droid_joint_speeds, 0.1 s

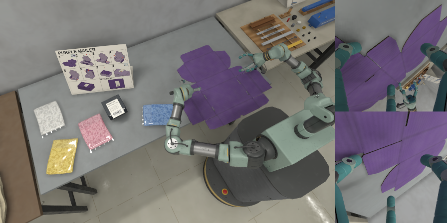R joints 51 48 -38 101 -126 87 137, 578 -220 856, 40 54 -74, 43 61 67, 113, tips 0 -64 146, 56 32 147, -56 32 147. L joints 65 54 -61 99 -112 70 24, 583 210 856, 39 -55 -74, 92 18 35, 114, tips 0 65 146, 58 -31 146, -56 -32 147. Torso joints 249. Base. Camera 26 657 1978, 39 -20 -90, -46 -89 0

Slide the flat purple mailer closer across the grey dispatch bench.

[0.00, 0.00, 0.00, 0.00, 0.00, 0.00, 0.00, 0.15, 0.000, 0.000, 0.000, 0.000, 0.000, 0.000, 0.000, 0.000, 0.000, 0.00, 0.00, 0.00, 0.00, 0.00, 0.00, 0.00, 0.12, 0.000, 0.000, 0.000, 0.000, 0.000, 0.000, 0.000, 0.000, 0.000, 0.000, 0.000, 0.000, 0.00]
